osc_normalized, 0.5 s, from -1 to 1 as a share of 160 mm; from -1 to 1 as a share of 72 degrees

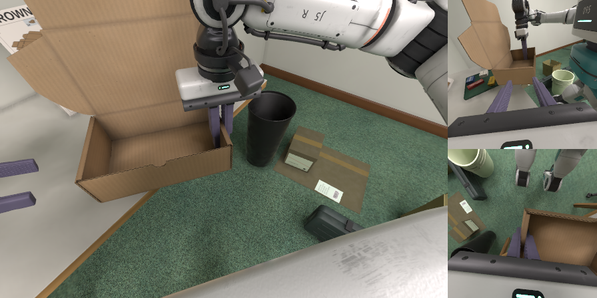R 402 -89 919, 0 0 -100, -1 100 0, 9. L 362 240 971, 20 -93 -31, -98 -21 0, 56. Base. Head -16 52. Camera 143 -21 1234, 59 -17 -79, -27 -96 0

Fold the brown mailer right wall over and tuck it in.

[0.000, 0.000, 0.000, 0.000, 0.000, 0.000, 1.00, -0.002, 0.003, 0.000, 0.000, 0.000, 0.000, 0.13, 0.000, 0.000, -0.165, 0.000, 0.000]
